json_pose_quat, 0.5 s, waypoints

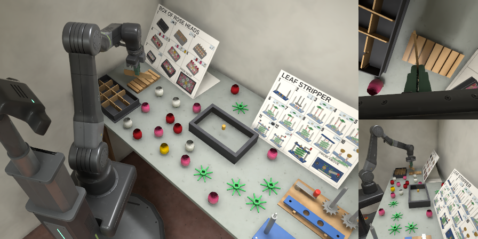R 571 -14 103, 1 0 -100, 100 -3 1, 2. Base. Camera -513 -497 1151, 62 16 -77, 25 -97 0
{"arm": {"position": [0.571, -0.014, 0.103], "rotation": [0.002, 0.718, 0.696, 0.002], "gripper": 0.002}, "base": [0.000, 0.000, 0.000]}

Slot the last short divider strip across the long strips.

{"arm": {"position": [0.461, 0.017, 0.102], "rotation": [0.001, 0.442, 0.897, -0.002], "gripper": 0.000}}
